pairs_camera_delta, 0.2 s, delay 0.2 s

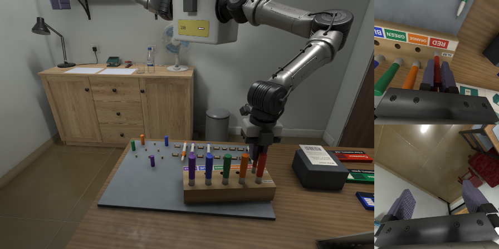R -532 -499 896, 0 89 46, 71 33 -63, 94. L 202 84 619, 0 89 46, 100 -2 4, 13. Camera 1279, 0 -88 -47

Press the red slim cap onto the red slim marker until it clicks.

R: position x=+0 y=-1 z=+1 rotation rx=+0.1 ry=+0.0 rz=+0.0 | L: position x=+0 y=-1 z=-1 rotation rx=+0.1 ry=+0.1 rz=+0.0 grip=+15
